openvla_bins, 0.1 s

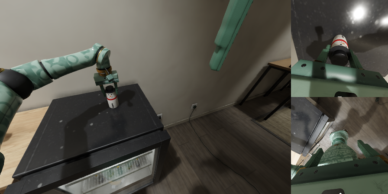R 154 -39 122, 0 78 63, 95 19 -24, 110. L -196 -23 577, 0 78 63, -95 21 -25, 56. Base. Camera 1316, 0 -78 -62

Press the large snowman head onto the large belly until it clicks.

128 128 128 128 128 128 255 128 127 127 128 128 128 103 128 128 128
